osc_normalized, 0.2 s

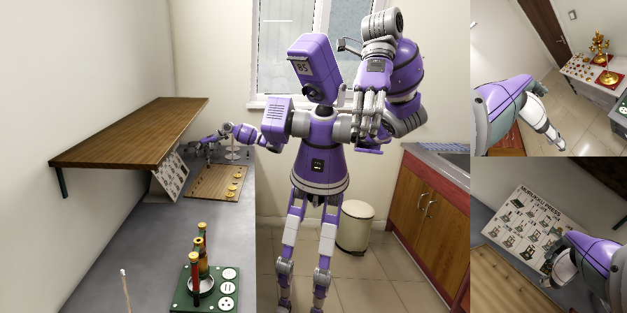R -96 -664 166, 14 -21 -97, 41 -88 25, 38, tips 15 21 124, 24 73 125, 6 73 126, -10 40 66. L 586 121 621, 0 0 -100, -100 0 0, 96, tips 15 12 123, 21 -106 124, 4 -106 125, -13 -107 122. Base. Camera 1231 105 783, -85 -36 -38, -39 92 0

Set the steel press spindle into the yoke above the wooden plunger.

[-0.277, -0.094, -0.052, -0.059, -0.011, -0.091, 0.21, 0.000, 0.000, 0.000, 0.000, 0.000, 0.000, 0.000, 0.000, 0.000, 0.000, 0.000, 0.000, 0.000, 0.000, 0.000, 0.000, 0.000, 0.000, -1.00, 0.000, 0.000, 0.000, 0.000, 0.000, 0.000, 0.000, 0.000, 0.000, 0.000, 0.000, 0.000, 0.000, 0.000, 0.000]
